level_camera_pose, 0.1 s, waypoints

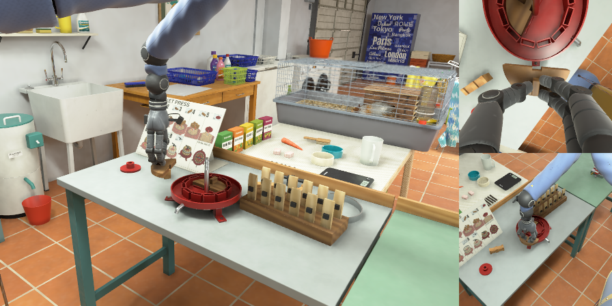R -226 457 1176, 1 100 0, -16 0 -99, 8, tips 0 -16 176, 15 16 177, -15 15 178. Base. Camera 1415, 1 34 94, 100 -4 0
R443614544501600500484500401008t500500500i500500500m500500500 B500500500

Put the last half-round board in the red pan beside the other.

R468604533501600500560499420000t500518492i500488495m500486494
